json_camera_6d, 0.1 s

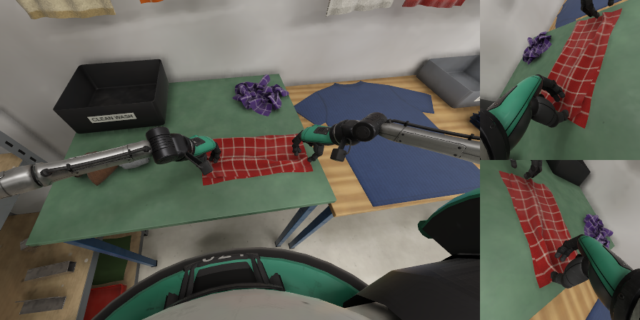R 213 -18 640, -1 56 83, -75 -55 36, 30, tips 15 23 125, 24 69 126, 7 68 125, -10 40 66, -21 39 60. L -100 12 616, -1 56 83, -54 69 -47, 27, tips 15 -27 124, 23 -69 125, 6 -68 125, -10 -40 66, -21 -39 59. Base. Head -9 54. Camera 1423, 0 -56 -83
{"right": {"position": [0.213, -0.018, 0.640], "rotation": [-0.663, 0.620, -0.419, -0.748, -0.554, 0.365], "gripper": 0.030, "thumb": [0.015, 0.023, 0.125], "index": [0.024, 0.069, 0.126], "middle": [0.007, 0.068, 0.125], "ring": [-0.010, 0.040, 0.066], "little": [-0.021, 0.039, 0.060]}, "left": {"position": [-0.100, 0.012, 0.616], "rotation": [0.841, 0.455, -0.293, -0.541, 0.695, -0.474], "gripper": 0.027, "thumb": [0.015, -0.027, 0.124], "index": [0.023, -0.069, 0.125], "middle": [0.006, -0.068, 0.125], "ring": [-0.010, -0.040, 0.066], "little": [-0.021, -0.039, 0.059]}, "base": [0.000, 0.000, 0.000], "head": [-0.150, 0.950]}

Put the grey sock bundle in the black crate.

{"right": {"position": [0.211, -0.035, 0.624], "rotation": [-0.623, 0.651, -0.434, -0.782, -0.517, 0.348], "gripper": 0.028, "thumb": [0.015, 0.025, 0.124], "index": [0.024, 0.068, 0.126], "middle": [0.007, 0.068, 0.125], "ring": [-0.010, 0.040, 0.066], "little": [-0.021, 0.039, 0.060]}, "left": {"position": [-0.123, -0.002, 0.592], "rotation": [0.873, 0.412, -0.262, -0.488, 0.731, -0.476], "gripper": 0.030, "thumb": [0.015, -0.024, 0.124], "index": [0.023, -0.068, 0.125], "middle": [0.006, -0.069, 0.125], "ring": [-0.010, -0.041, 0.066], "little": [-0.021, -0.039, 0.059]}, "base": [0.000, 0.000, 0.000], "head": [-0.150, 0.950]}
